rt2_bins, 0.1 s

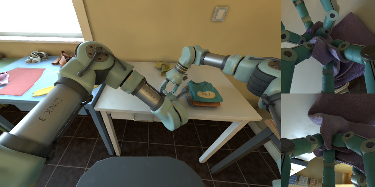R 599 -130 883, -6 44 -90, -99 5 10, 10, tips 0 -13 145, 12 7 144, -9 7 144. L 538 -140 891, 85 -15 -50, -25 -96 -14, 10, tips 0 14 146, 6 -10 143, -11 -7 145. Base. Head 0 41. Camera 111 -2 1305, 75 0 -66, 0 -100 0

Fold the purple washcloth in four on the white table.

0 128 125 126 131 127 128 255 128 128 128 128 128 128 128 128 128 128 125 125 137 127 122 255 128 128 128 128 128 128 128 128 128 128 128 128 128 128
